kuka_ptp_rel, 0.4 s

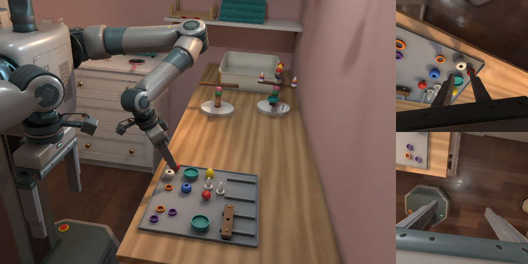R joints 104 85 -83 140 -73 102 -123, 343 -410 226, 0 0 -100, 0 -100 0, 128. L joints 99 8 -113 126 -107 89 154, 473 39 75, 35 24 -91, -56 83 0, 41. Torso joints 632. Base. Camera 685 -894 698, -11 88 -47, 99 16 5

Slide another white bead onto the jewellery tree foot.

L: PTP_REL {A1 -1.04, A2 -0.37, A3 -1.11, A4 -0.01, A5 -2.10, A6 -0.19, A7 0.04}
